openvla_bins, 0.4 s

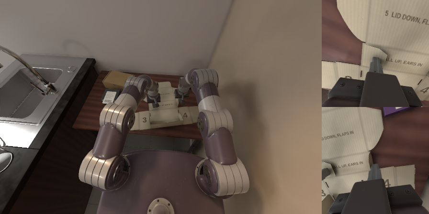R 142 -55 959, -2 41 91, 99 -11 7, 0. L -52 -9 985, -1 54 84, 99 -10 7, 0. Base. Head 3 57. Camera 1622, 0 -54 -84

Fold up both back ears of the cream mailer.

95 141 143 100 131 126 0 128 128 128 128 128 128 1 128 128 128 128 128
